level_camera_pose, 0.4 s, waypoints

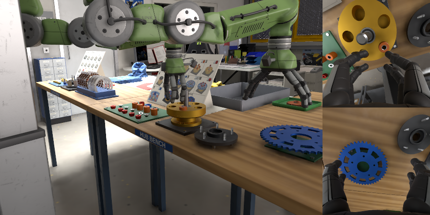R 333 181 757, 0 100 0, -72 1 69, 126, tips 18 -85 140, 18 85 140, -18 85 140, -18 -85 140. L 45 209 969, 1 100 0, 26 0 -96, 38, tips 18 27 146, 18 -27 147, -18 -27 146, -18 27 146. Base. Camera 1183, -1 25 97, 100 3 0
R583545439500600500428501569126t500500500i500500500m500500500r500500500 L511552492501600500526500404038t500500500i500500500m500500500r500500500 B500500500

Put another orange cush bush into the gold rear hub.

R583545439500600499428501569126 L490552526500600500479500402038
